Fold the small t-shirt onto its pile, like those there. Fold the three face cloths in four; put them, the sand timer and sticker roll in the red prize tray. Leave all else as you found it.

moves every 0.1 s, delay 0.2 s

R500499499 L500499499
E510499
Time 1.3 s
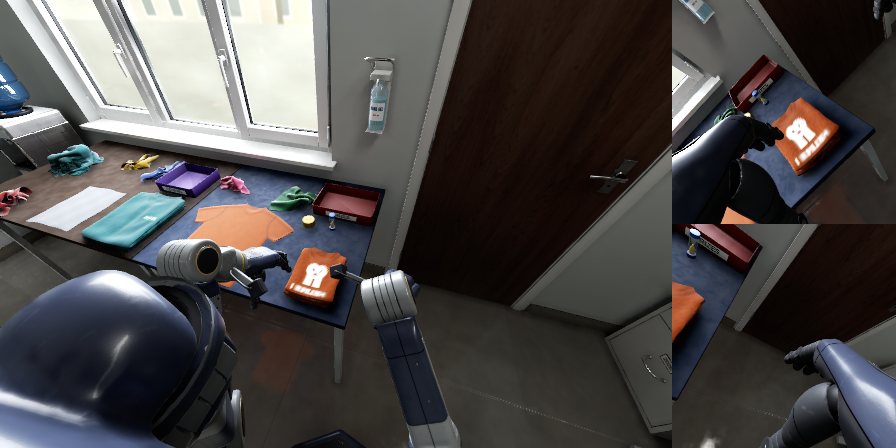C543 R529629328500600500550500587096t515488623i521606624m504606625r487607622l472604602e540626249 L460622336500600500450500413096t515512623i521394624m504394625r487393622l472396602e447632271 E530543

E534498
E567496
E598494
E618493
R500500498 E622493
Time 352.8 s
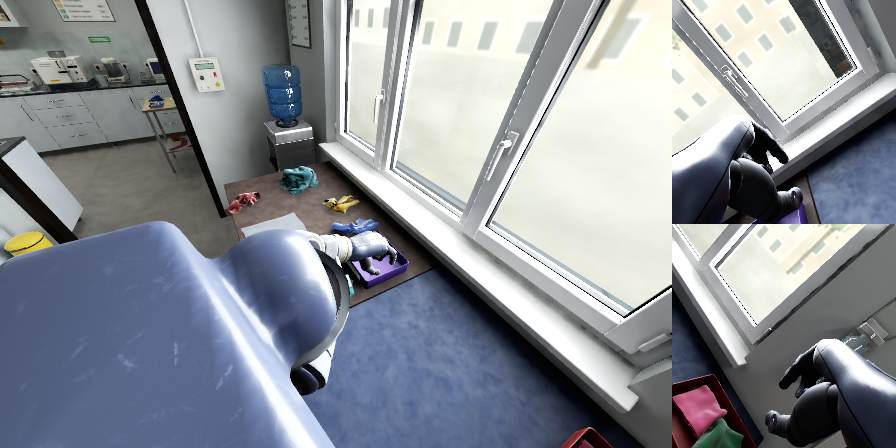C540 R620617215539586532546451574016t515525624i515569625m507543574r490540566l479539559e535634190 L530617355545588516419547465017t515476625i515430625m506457574r490460566l478461559e430609293 E563540

R486492475506513502500 L503493485502501497500
R486493475506513501500 L503493486503501497500
R487494478506512501500 L502494488
R489494482505510501500 L502495490502500498500
R492496487503507501500 L502496492
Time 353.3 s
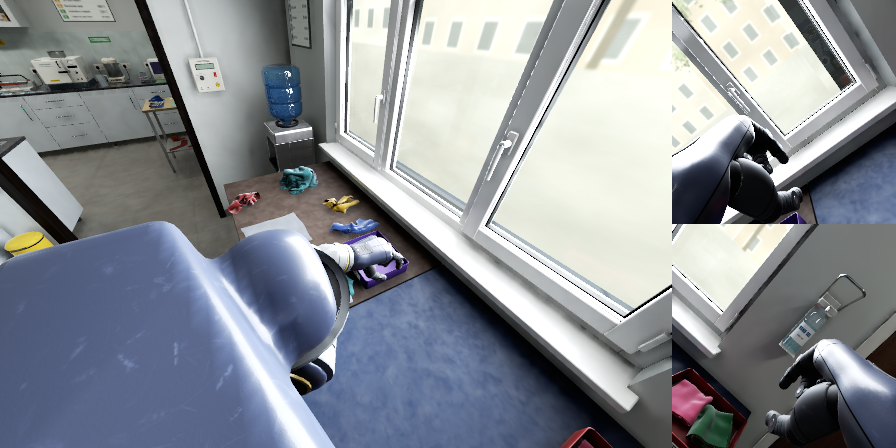C540 R612613202545583532564445554016t515525624i515569625m507543574r490540566l479539559e525633198 L532613348550584519422554469017t515476625i515430625m506457574r490460566l478461559e431610285 E563540

R495497491502505501500 L501497494501501499500
R498499495
R499500498 L500500499500500499500
hold
hold
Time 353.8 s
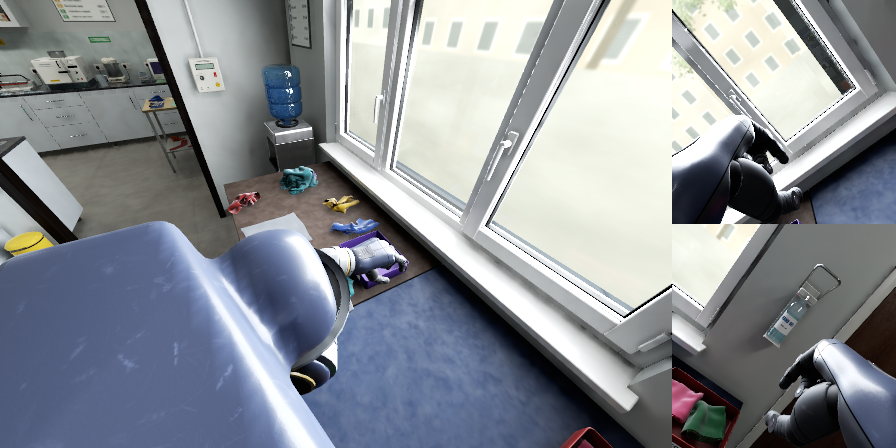C540 R609611197547583531570444545016t515525624i515569625m507543574r490540566l479539559e523632202 L533611346552583521423556470017t515476625i515430625m506457574r490460566l478461559e431610281 E563540

hold
B495502500
B485506500
B474511500
B465516500
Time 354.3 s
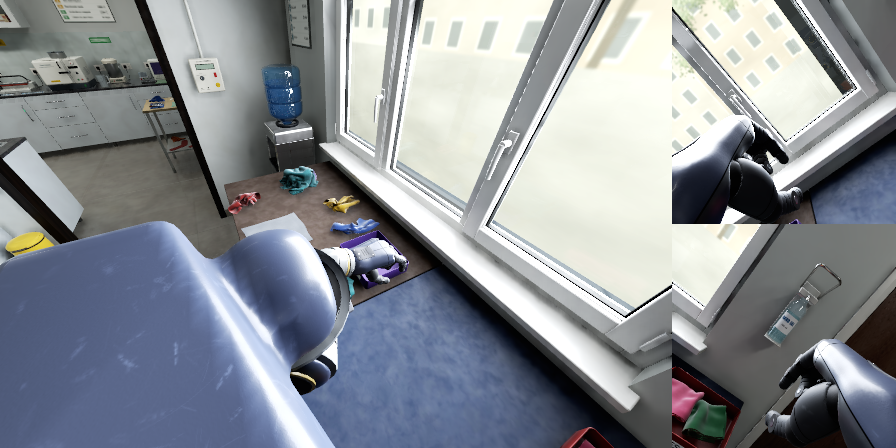C540 R609612196547583531570444545016t515525624i515569625m507543574r490540566l479539559e522632202 L533612345552583521423556470017t515476625i515430625m506457574r490460566l478461559e431610281 E563540

B457520500
B450523500
B445525500
B442526500
B441526500
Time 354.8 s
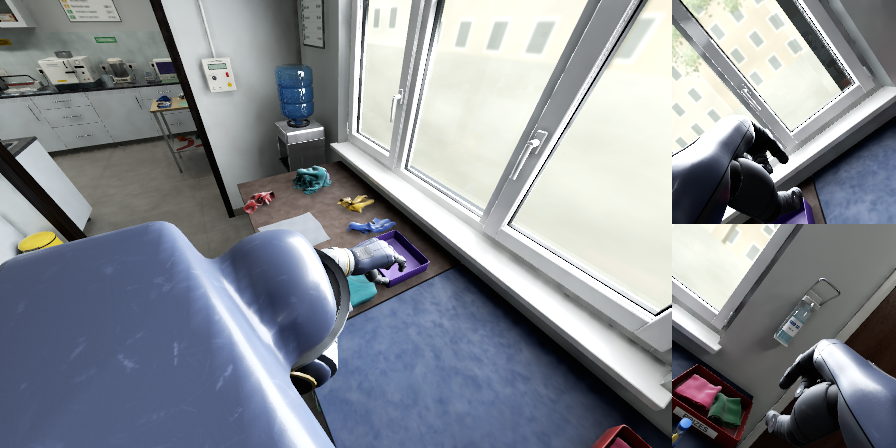C540 R609611196547583531569444545016t515525624i515569625m507543574r490540566l479539559e526632202 L533611345552583521423556470017t515476625i515430625m506457574r490460566l478461559e434610280 E563540

B441526500
B444525500
B448523500
B454521500
B462517500
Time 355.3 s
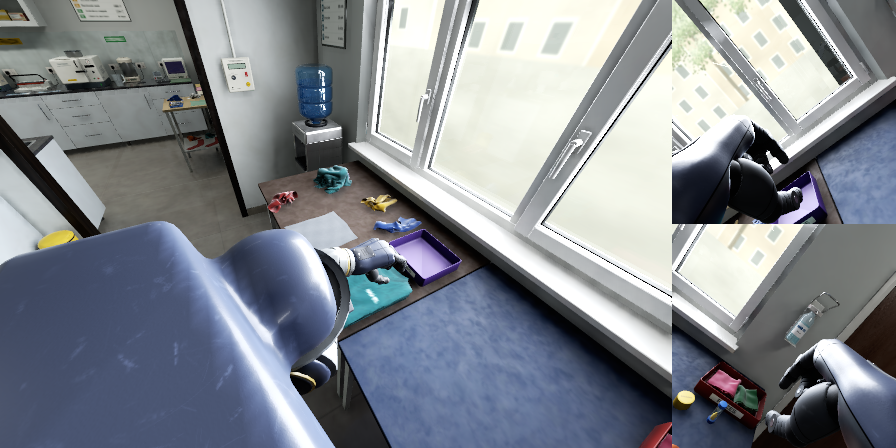C540 R610611197547583531569444545016t515525624i515569625m507543574r490540566l479539559e527633202 L533611346553582521423557470017t515476625i515430625m506457574r490460566l478461559e435610281 E563540

B472513500
B481508500
B491504500
B498503500
B501505500
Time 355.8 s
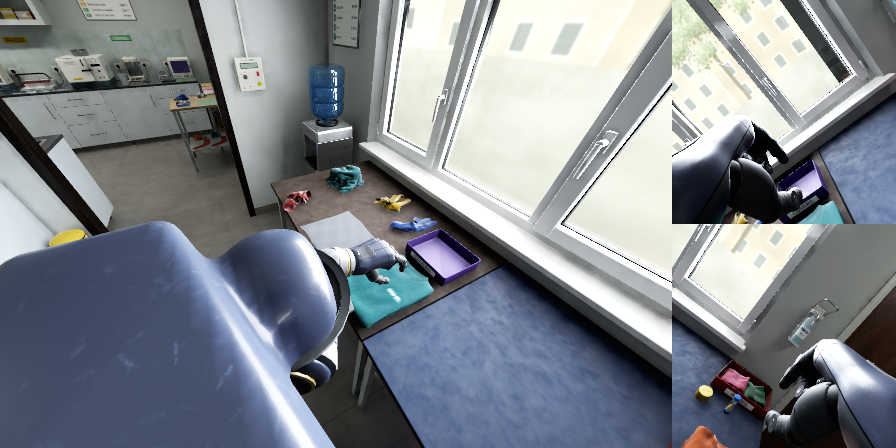C540 R610611196547582531569443545016t515525624i515569625m507543574r490540566l479539559e525633202 L534611346553582521423557470017t515476625i515430625m506457574r490460566l478461559e434610281 E563540

B501509500
B500514500
B500520500
B500524500
B500528500
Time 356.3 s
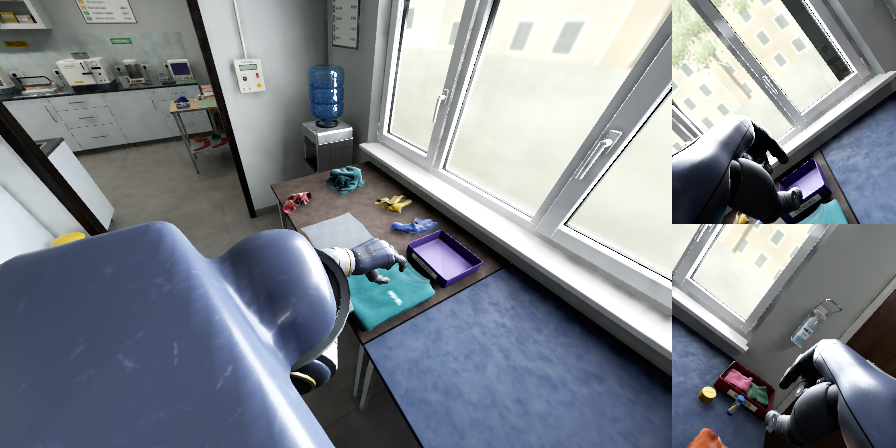C540 R609612197547583531570444545016t515525624i515569625m507543574r490540566l479539559e522633201 L533611346552583521423556470017t515476625i515430625m506457574r490460566l478461559e431610280 E563540

B500531500
B500535500
B500539500
B500543500
B500547500
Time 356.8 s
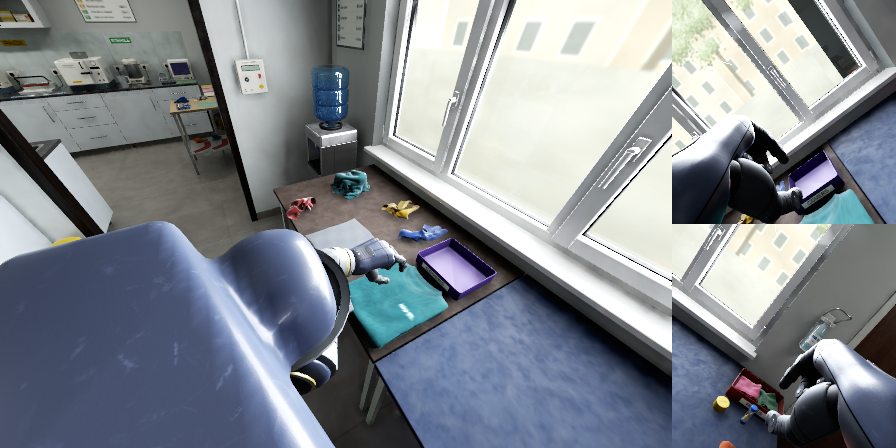C540 R609612197547583531570444545016t515525624i515569625m507543574r490540566l479539559e523633200 L533611346552583521423556470017t515476625i515430625m506457574r490460566l478461559e432610279 E563540

B500550500
B500553500
B500555500
B500558499
B500560499
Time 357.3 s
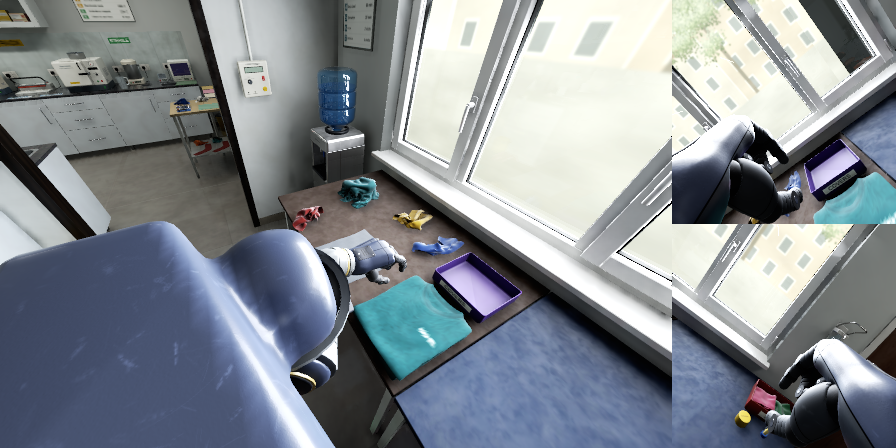C540 R609611197547583531569444545016t515525624i515569625m507543574r490540566l479539559e524633199 L533611346552583521423556470017t515476625i515430625m506457574r490460566l478461559e433610278 E563540

B500563500
B500564501
B500566500
B500567500
B500568500
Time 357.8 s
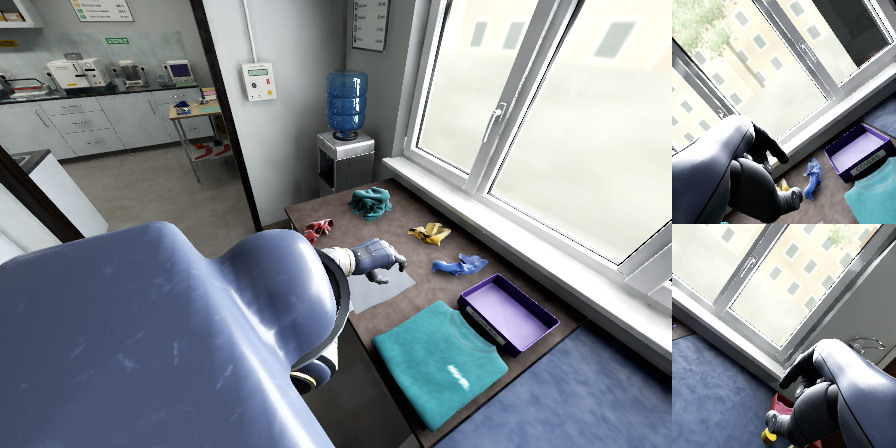C540 R609611197547583531569444545016t515525624i515569625m507543574r490540566l479539559e524633199 L533612346553583521423556470017t515476625i515430625m506457574r490460566l478461559e433610278 E563540

B500569500
B500569500
B500569500
B500569500
B500568500
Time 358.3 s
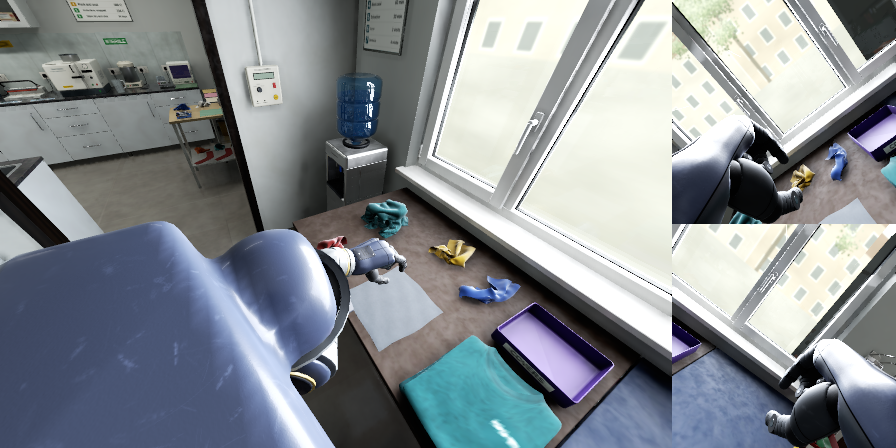C540 R609611196547583531569444545016t515525624i515569625m507543574r490540566l479539559e525633198 L533612346553583521423556470017t515476625i515430625m506457574r490460566l478461559e433610277 E563540

B500567500
B500566500
B500565500
B500563500
B500561500
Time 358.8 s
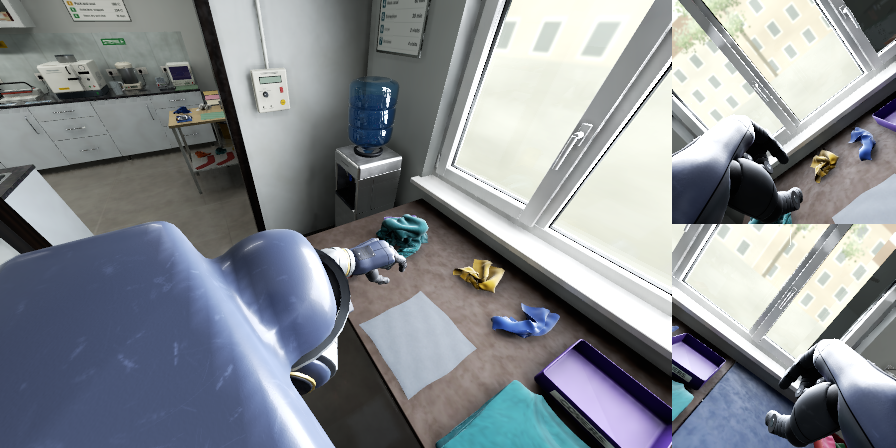C540 R609611196547583531569444545016t515525624i515569625m507543574r490540566l479539559e525632198 L533612345553583521423556470017t515476625i515430625m506457574r490460566l478461559e433610277 E563540

B500559500
B500557500
B500554500
B500551500
B500547500
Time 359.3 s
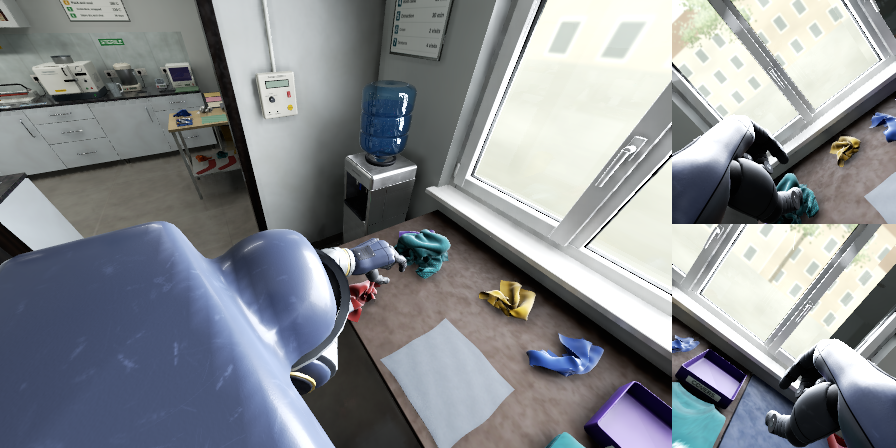C540 R609611196547583531569444545016t515525624i515569625m507543574r490540566l479539559e524632199 L533612345553583521423556470017t515476625i515430625m506457574r490460566l478461559e433610278 E563540

B500544500
B500541500
B500537500
B500533500
B500529500
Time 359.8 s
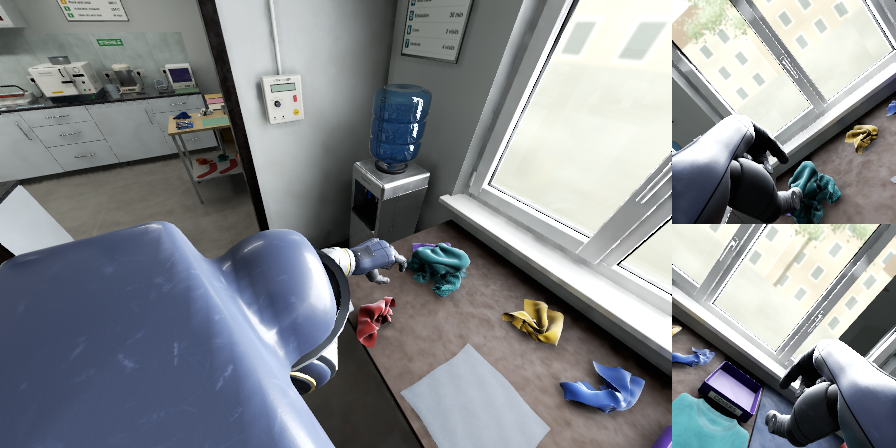C540 R609611196547583531569444545016t515525624i515569625m507543574r490540566l479539559e524632200 L533612345553583521423556470017t515476625i515430625m506457574r490460566l478461559e433610278 E563540

B500525500
B500520500
B500516500
B500512500
B500507500
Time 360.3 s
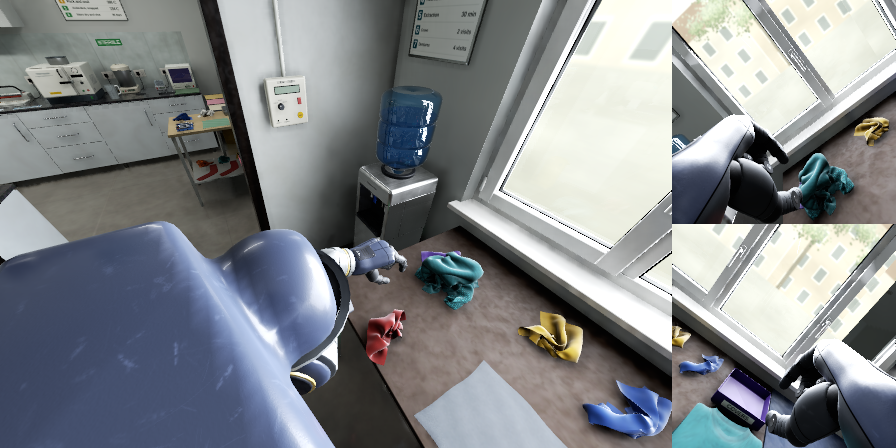C540 R610611196547583531569444545016t515525624i515569625m507543574r490540566l479539559e524632200 L533612345553583521423556470017t515476625i515430625m506457574r490460566l478461559e432610279 E563540

hold
hold
hold
E493501
E470505
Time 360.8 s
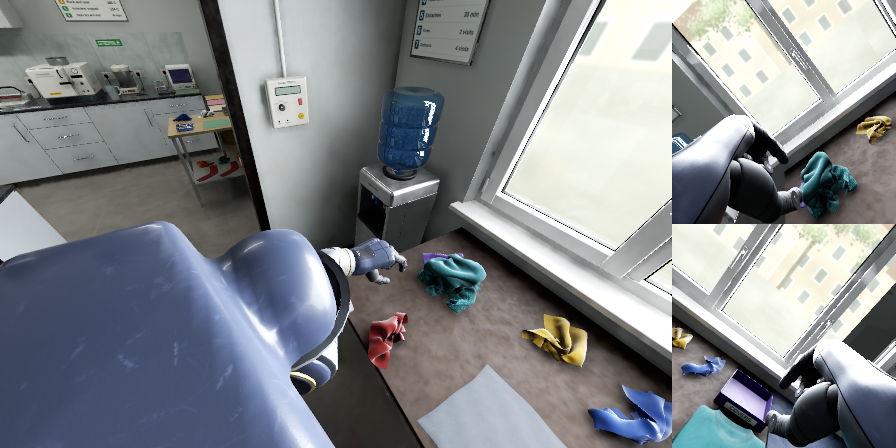C540 R609611196547583531569444545016t515525624i515569625m507543574r490540566l479539559e523633202 L533611345553583521423556470017t515476625i515430625m506457574r490460566l478461559e431610281 E563540

E437511
E404517
E382521
E373523
E380521
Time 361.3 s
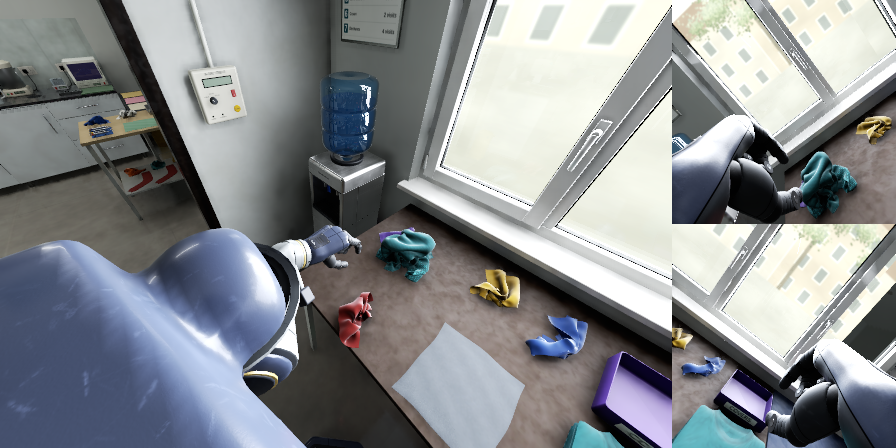C543 R615611230537583543554444563016t515525624i515569625m507543574r490540566l479539559e531632210 L500611351545583535435556449017t515476625i515430625m506457574r490460566l478461559e421609260 E547543

E403517
E438511
hold
hold
hold
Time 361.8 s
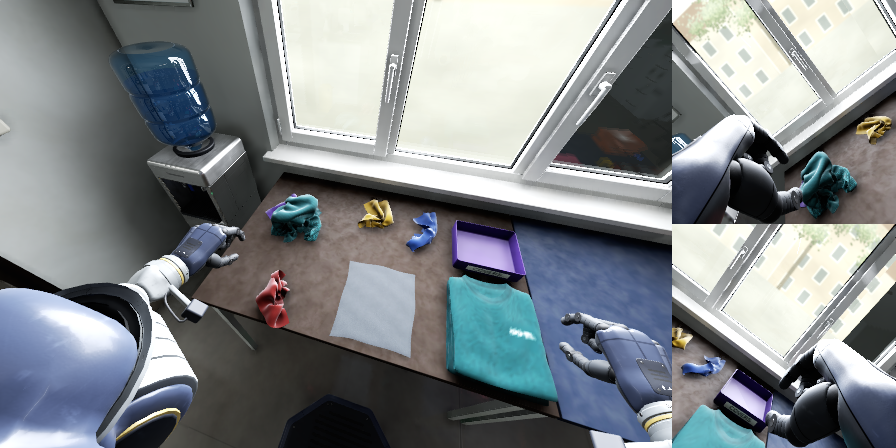C548 R601609292509583555514444581016t515525624i515569625m507543574r490540566l479539559e539630232 L440609337520583553470556423017t515476625i515430625m506457574r490460566l478461559e419608218 E516548

hold
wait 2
L505500498499502500500
L511499497499504499500
L518499496498505499500
L524500495497507498500
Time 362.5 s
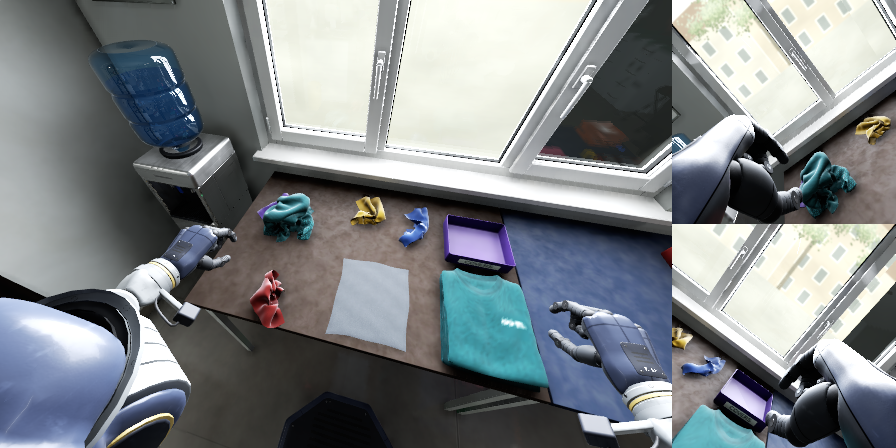C549 R600609294508583556512444582016t515525624i515569625m507543574r490540566l479539559e539630233 L438609335520583552471556422017t515476625i515430625m506457574r490460566l478461559e419608216 E514549

L530499493496510498500
L534499492496511497500
L536499493496511497500
L537499493496512498500e486504519
L537499492495512498500
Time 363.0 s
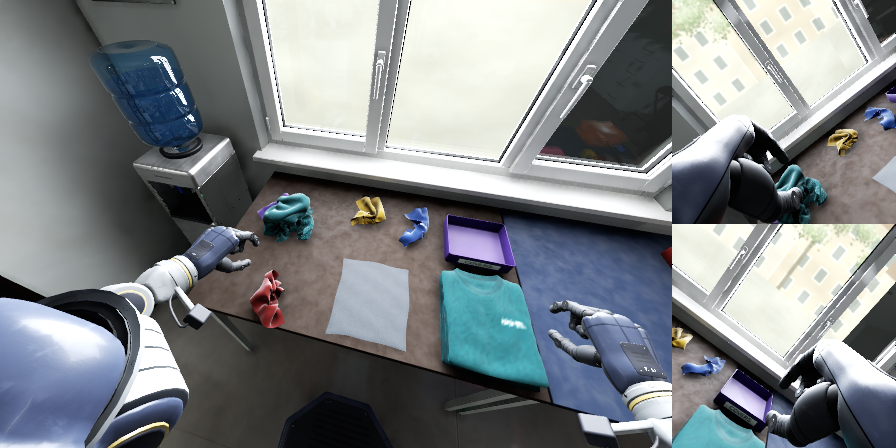C549 R600609294508583556512444582016t515525624i515569625m507543574r490540566l479539559e539630233 L453609332530585544462553424017t515476625i515430625m506457574r490460566l478461559e415608220 E514549

L536500492495512497500
L531500493496510497500
L526499494497508498500
L520499495498506499500
L514499497499504499500
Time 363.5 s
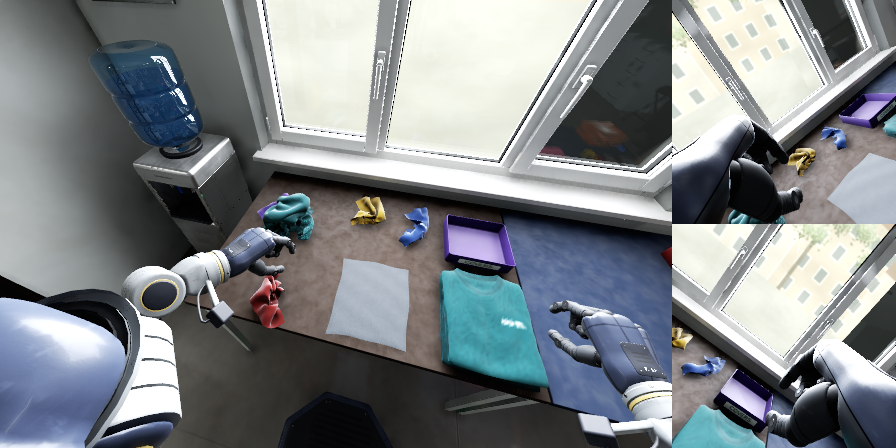C549 R600609294508583556512444582016t515525624i515569625m507543574r490540566l479539559e539630232 L472609328542586529448549430017t515476625i515430625m506457574r490460566l478461559e409612232 E514549

L507499498499502499500
hold
hold
hold
hold
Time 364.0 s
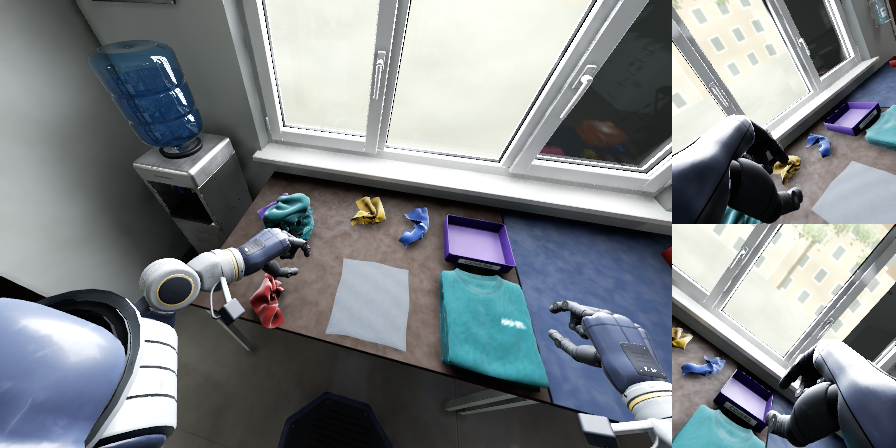C549 R600609294508583556512444582016t515525624i515569625m507543574r490540566l479539559e539630232 L479609326545586523444548432017t515476625i515430625m506457574r490460566l478461559e409614237 E514549

hold
L499500499
hold
L499500499
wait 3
B500503500
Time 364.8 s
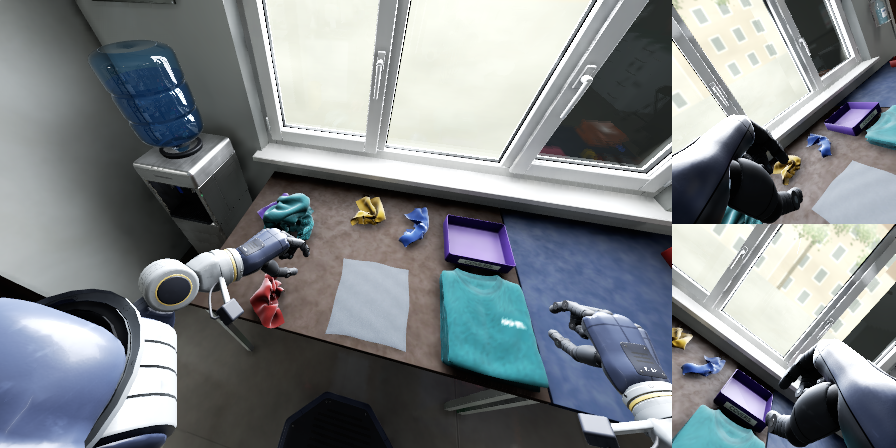C549 R600609294508583556512444582016t515525624i515569625m507543574r490540566l479539559e539630232 L478609326545586523444548432017t515476625i515430625m506457574r490460566l478461559e409614237 E514549

B500507500
B500512500
B500517500
B500522500
B500527500
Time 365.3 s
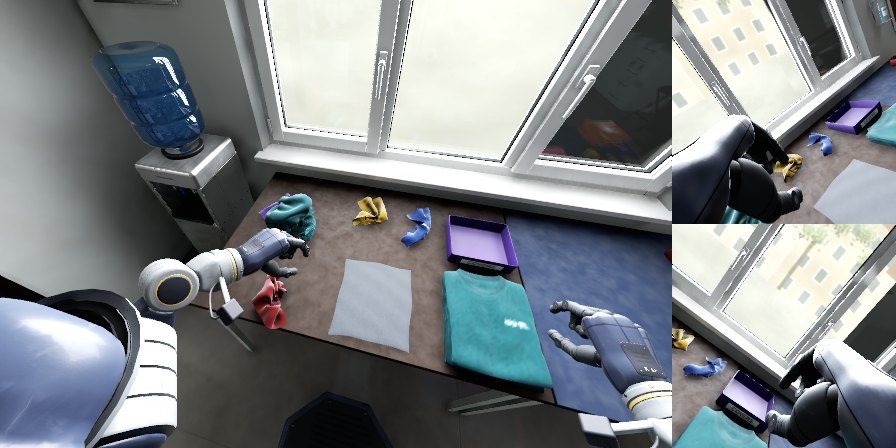C549 R599609294508583556512444582016t515525624i515569625m507543574r490540566l479539559e539630233 L478609326545586524444548432017t515476625i515430625m506457574r490460566l478461559e409614237 E514549

B500531500
B500535500
B500539500
B500543500
B500547500
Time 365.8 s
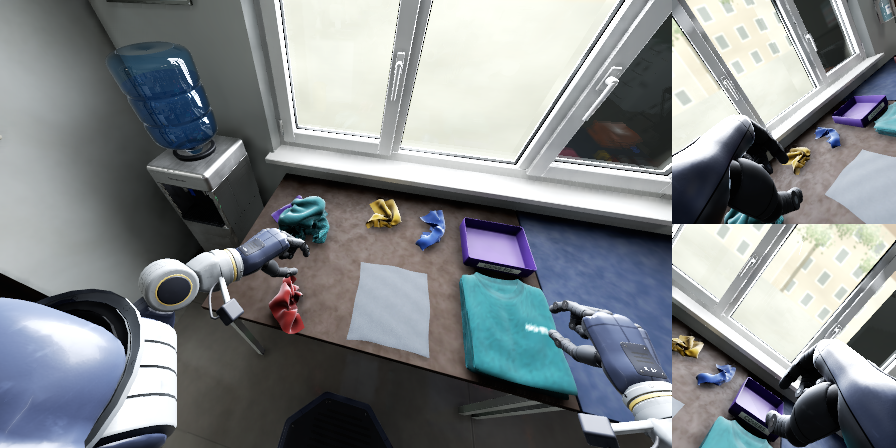C549 R600609294508583556512444582016t515525624i515569625m507543574r490540566l479539559e540630232 L478609326545586523444548432017t515476625i515430625m506457574r490460566l478461559e411614237 E514549

B500551500
B500554500
B500557500
B500560500
B500562500
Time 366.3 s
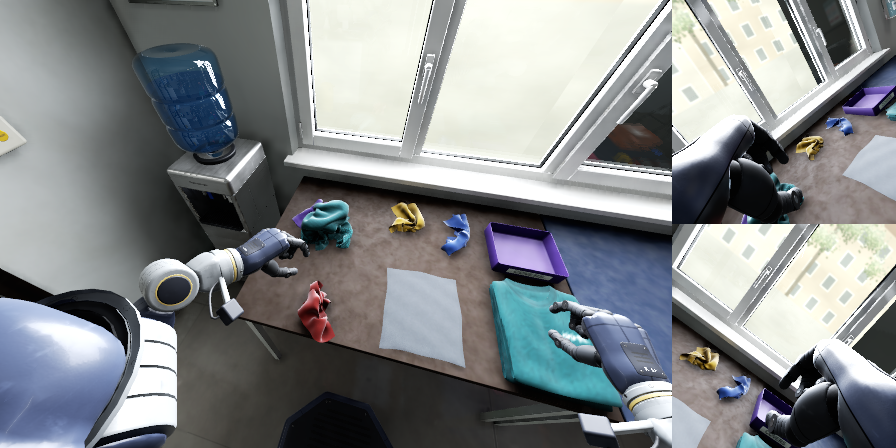C549 R600609294508583556512444582016t515525624i515569625m507543574r490540566l479539559e541630232 L478609326545586523444548432017t515476625i515430625m506457574r490460566l478461559e412614236 E514549

B500564501
B499566501
B499567500
B500568500
B500569500
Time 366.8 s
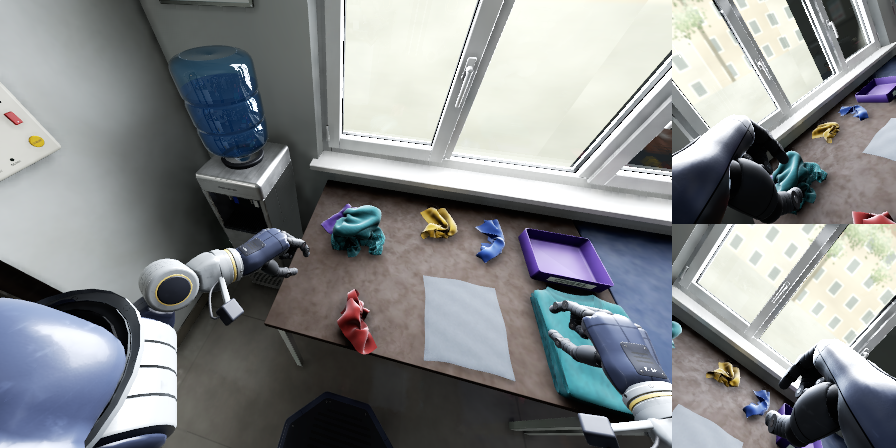C549 R600609294508583556512444582016t515525624i515569625m507543574r490540566l479539559e542630232 L478609326545586523444548432017t515476625i515430625m506457574r490460566l478461559e412614236 E514549

B500569500
B500569500
B500569500
B500568500
B500567500
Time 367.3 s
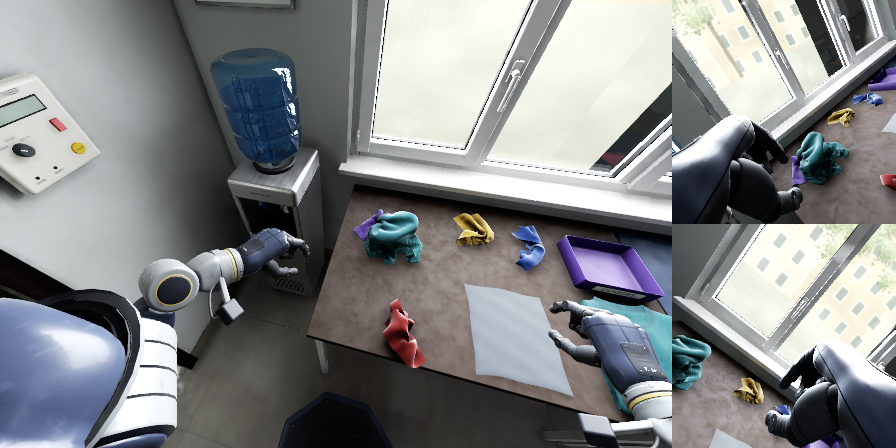C549 R600609294508583556512444582016t515525624i515569625m507543574r490540566l479539559e542630231 L478609326545586523444548432017t515476625i515430625m506457574r490460566l478461559e413614236 E514549

B500566500
B500564500
B500562500
B500559500
B500556500
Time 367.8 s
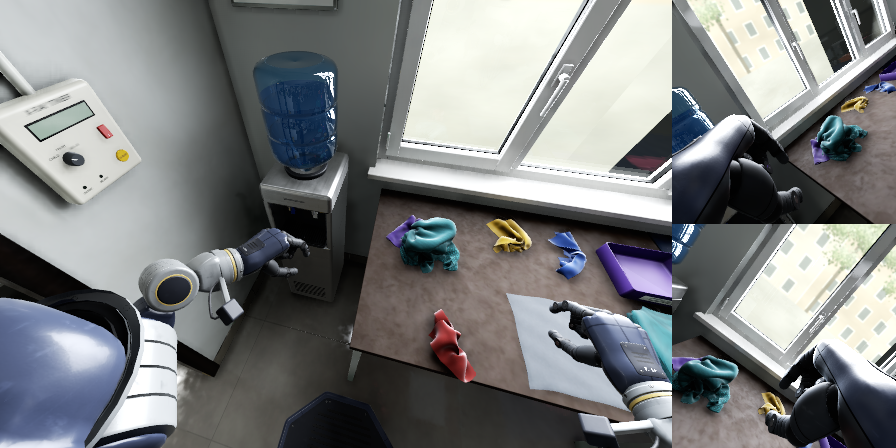C549 R600609294508583556512444582016t515525624i515569625m507543574r490540566l479539559e542630232 L479609326545586523444548432017t515476625i515430625m506457574r490460566l478461559e413614236 E514549

B500553500
B500551500
B500547500
B500543500
B500539500
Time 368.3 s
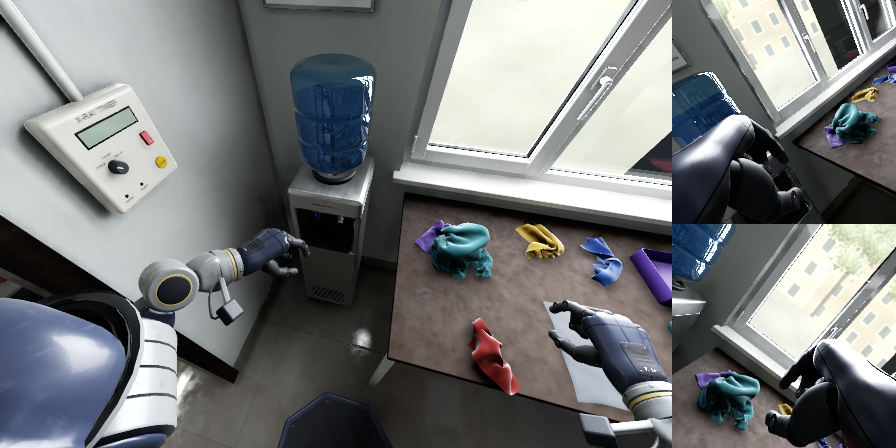C549 R600609294508583556512444582016t515525624i515569625m507543574r490540566l479539559e541630232 L479609326545586523444548432017t515476625i515430625m506457574r490460566l478461559e412614236 E514549

B500535500
B500530500
B500525500
B500521500
B500516500
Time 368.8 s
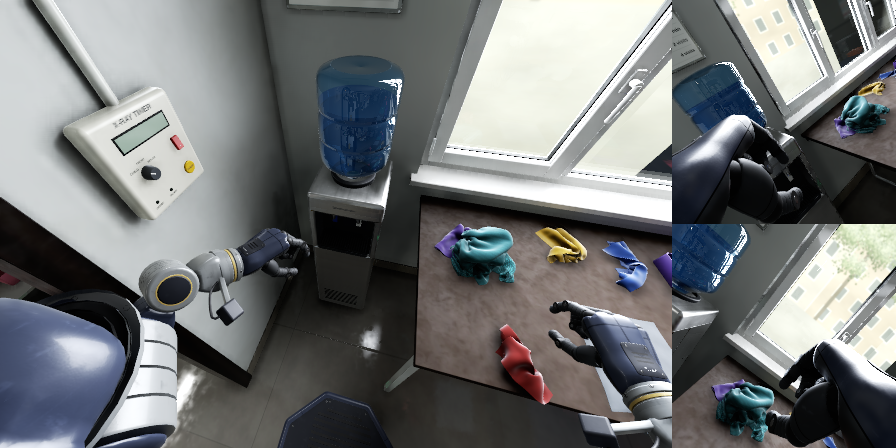C549 R600609294508583556512444582016t515525624i515569625m507543574r490540566l479539559e541630232 L479609326545586523444548432017t515476625i515430625m506457574r490460566l478461559e411614236 E514549

B500511500
B500506501
B500503499
B504504492
B510508481
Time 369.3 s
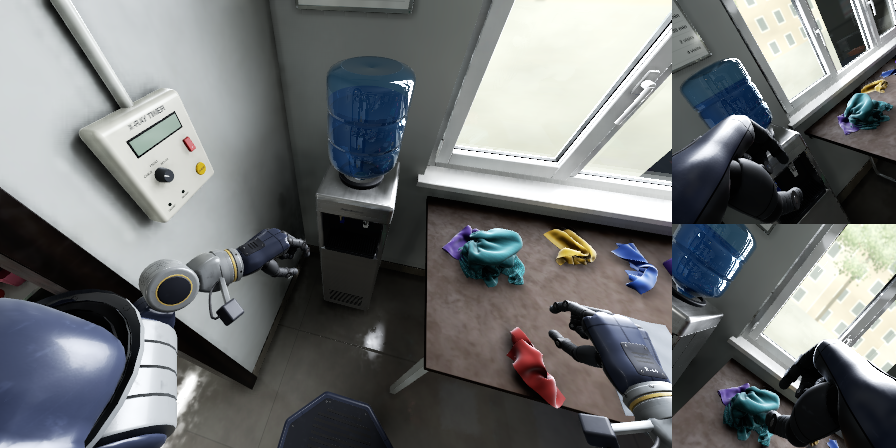C549 R600609294508583556512444582016t515525624i515569625m507543574r490540566l479539559e539630232 L479609326545586523444548432017t515476625i515430625m506457574r490460566l478461559e410614237 E514549

B516513469
B521517459
B526521450
B531524441
B535526434
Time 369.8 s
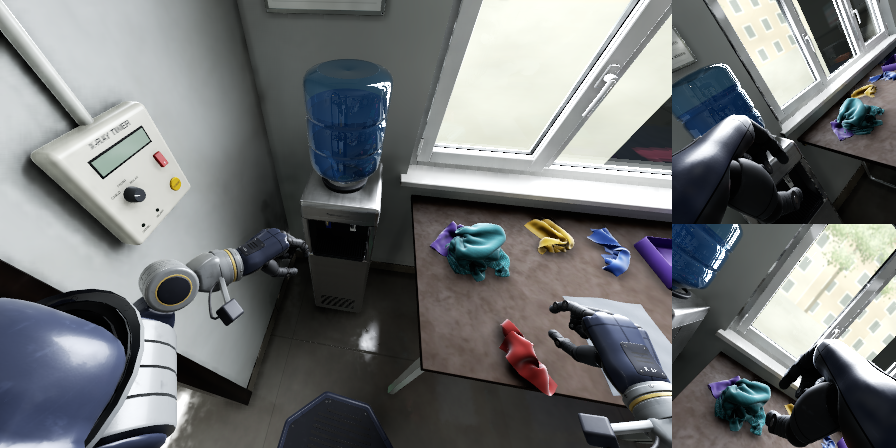C549 R600609294508583556512444582016t515525624i515569625m507543574r490540566l479539559e539630232 L478609327545586524444548432017t515476625i515430625m506457574r490460566l478461559e410614234 E514549

L501500501 B538528429
B539529425
B540530423
B541530423
B541530424
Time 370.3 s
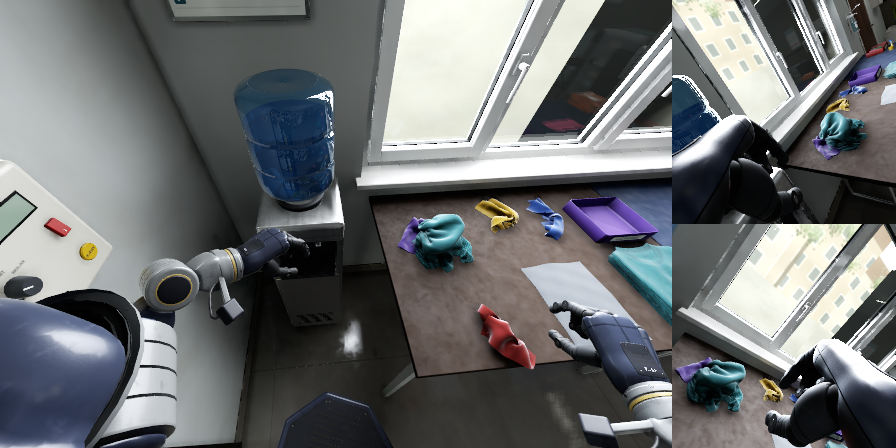C549 R600609294508583556512444582016t515525624i515569625m507543574r490540566l479539559e540630231 L479609326545586523444548432017t515476625i515430625m506457574r490460566l478461559e410614232 E514549

B539529427
B536527432
B532525438
B528522445
B524519454
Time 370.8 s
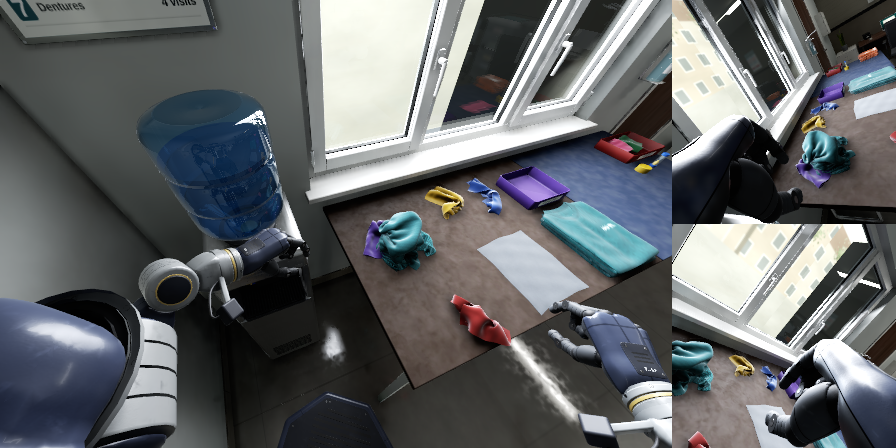C549 R600609294508583556512444582016t515525624i515569625m507543574r490540566l479539559e540630231 L479609326545586523444548432017t515476625i515430625m506457574r490460566l478461559e410614232 E514549

B519515465
B513510475
B507505486
hold
hold
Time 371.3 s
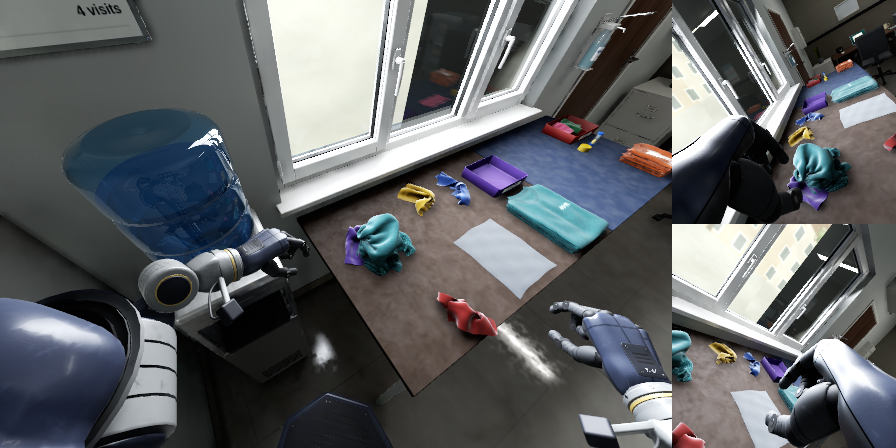C549 R600609294508583555512444582016t515525624i515569625m507543574r490540566l479539559e539630231 L479609326545586523444548432017t515476625i515430625m506457574r490460566l478461559e410614235 E514549

hold
hold
hold
hold
hold
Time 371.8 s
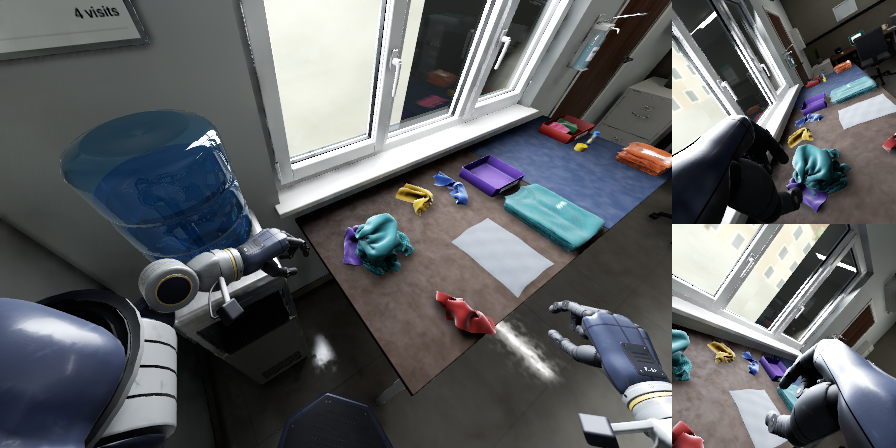C549 R600609294508583556512444582016t515525624i515569625m507543574r490540566l479539559e539630233 L478609327545586524444548432017t515476625i515430625m506457574r490460566l478461559e409614237 E514549

hold
hold
E494503
E475510
E453519
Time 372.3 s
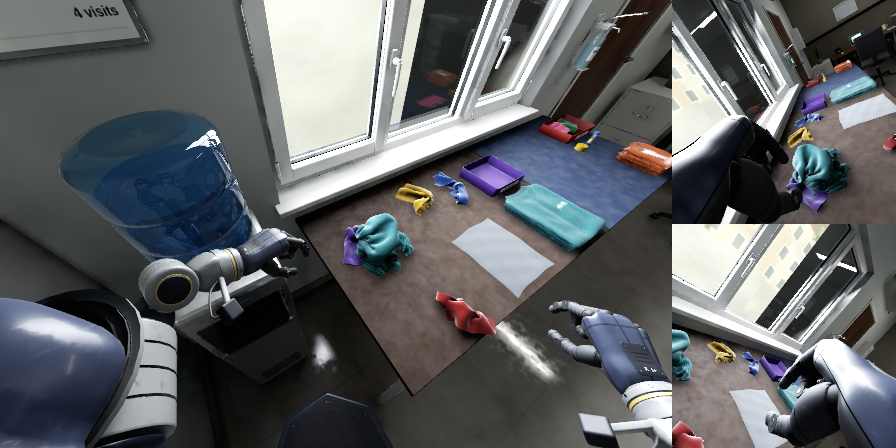C549 R600609294508583556512444582016t515525624i515569625m507543574r490540566l479539559e539630233 L478609326545586523444548432017t515476625i515430625m506457574r490460566l478461559e409614237 E514549

E442523
E453518
hold
hold
hold
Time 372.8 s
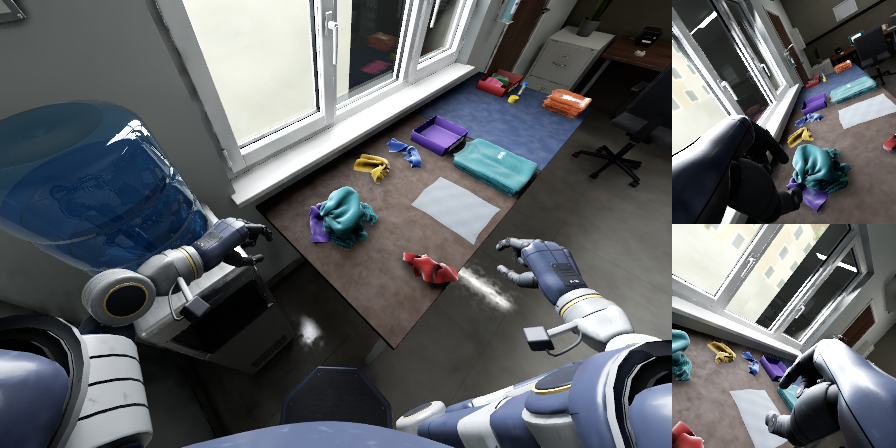C554 R584608317495583556493444582016t515525624i515569625m507543574r490540566l479539559e538629243 L459608321539586533461548421017t515476625i515430625m506457574r490460566l478461559e411613218 E501554

hold
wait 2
R494499500499499500500t500498500i500502500
R487497500498498501500t500490500i500510500
R480496501497497501500t500481500i500518500
R474495503497497501500t500477500i500523500
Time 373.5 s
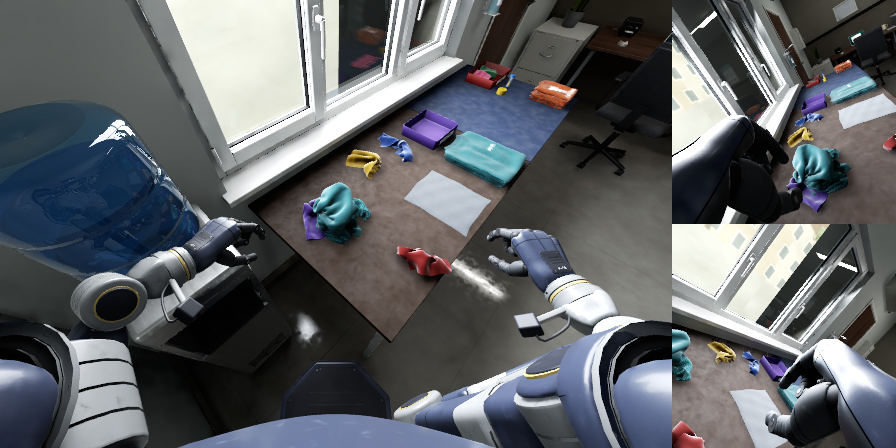C554 R581608319494583555491444583016t515525624i515569625m507543574r490540566l479539559e538629244 L457608320538586534463548420017t515476625i515430625m506457574r490460566l478461559e411613216 E500554

R467494506496495502500
R462494508494494503500
R461494513494494502500
R463495518494493502500
R466497523492493503500
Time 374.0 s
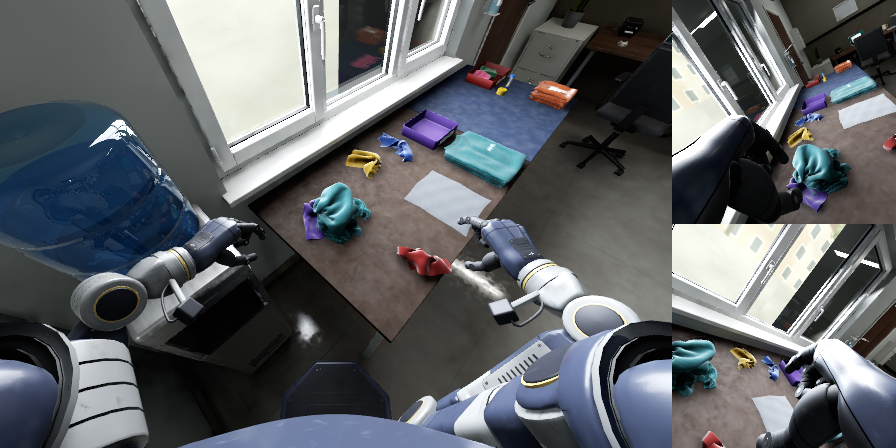C554 R565605322487587548486451586053t515501625i515594625m507543574r490540566l479539559e539629241 L457608320538586534463548420017t515476625i515430625m506457574r490460566l478461559e412613216 E500554

R468499528491493504500
R470499531491492505500
R471499532490492505500
R471500532490492504500
R473501532490493504500
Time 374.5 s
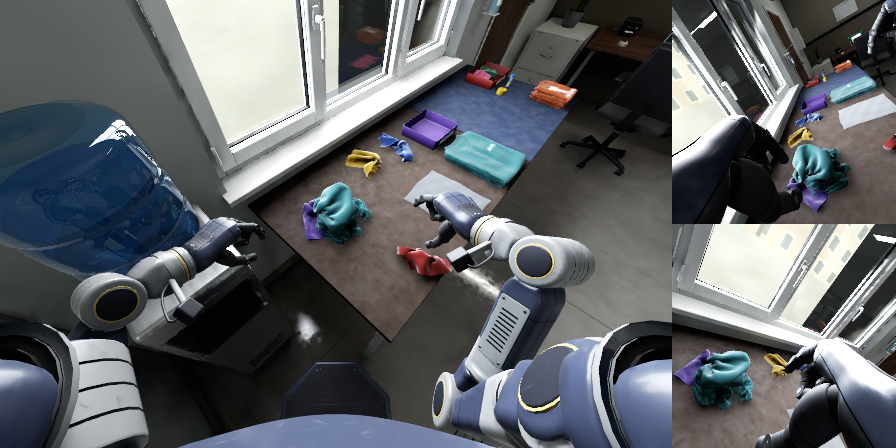C554 R545604335476592531476463590054t515500625i515594625m507543574r490540566l479539559e558630253 L457608320538586534463548420017t515476625i515430625m506457574r490460566l478461559e412613216 E500554

R477501528492494504500
R481501523494495503500
R487501517495496503500e509490521
R492500512497497502500
R497499506499499501500
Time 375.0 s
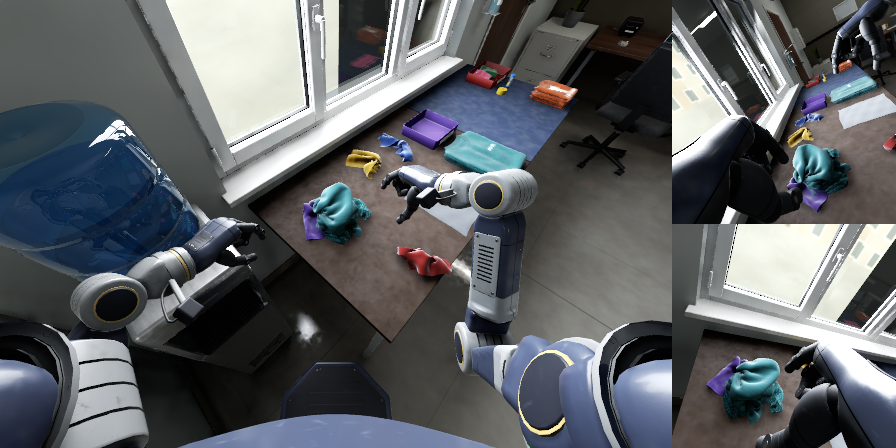C554 R531605350468594511467478592054t515500625i515594625m507543574r490540566l479539559e569624275 L457608320538586534463548420017t515476625i515430625m506457574r490460566l478461559e412613216 E500554

hold
R500500499
hold
hold
L500501500
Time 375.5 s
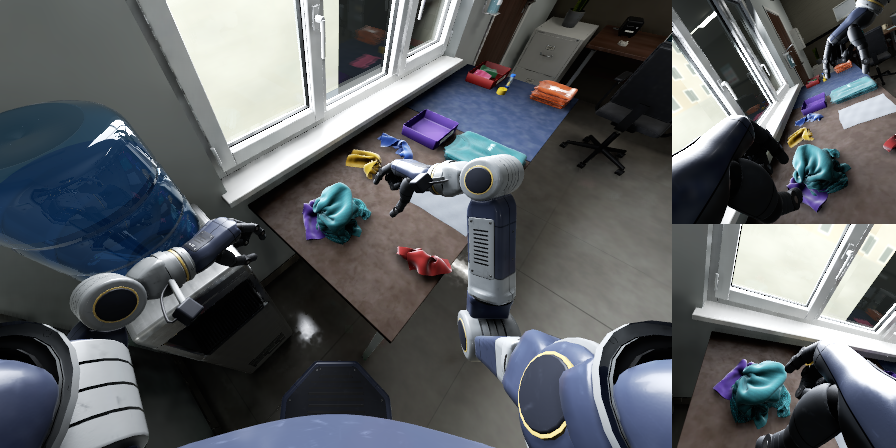C554 R529605354466594507465480591054t515500625i515594625m507543574r490540566l479539559e571621279 L457608320538586534463548420017t515476625i515430625m506457574r490460566l478461559e412613216 E500554

L498504503499498499500
L496508506498496498500e508506504
L494513510496495498500e512511506
L493519513495493497500e516512509
L493524516494492496500e519514510
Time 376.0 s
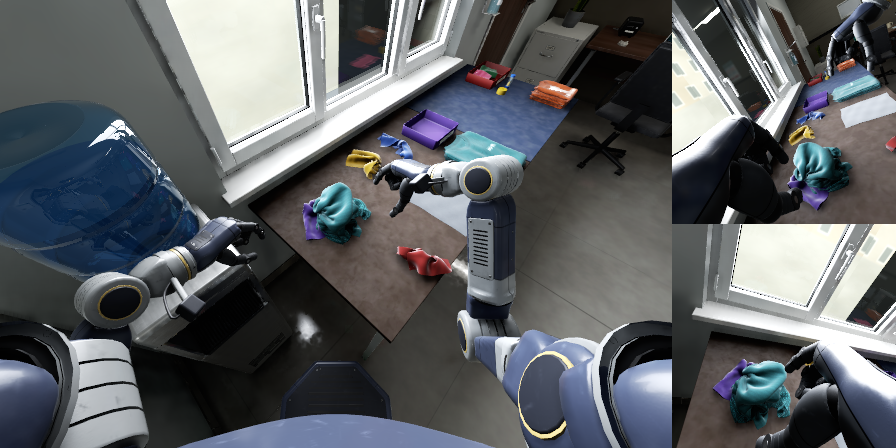C554 R529605354466594507465480591054t515500625i515594625m507543574r490540566l479539559e571622279 L456610322538586534466547419017t515476625i515430625m506457574r490460566l478461559e413614217 E500554

L494528518492491496500e522516513
L497532520491490496500e525517517
L501535521490490495500e529517519
L505537523490491495500e532517523
L510538525489491496500e533515527
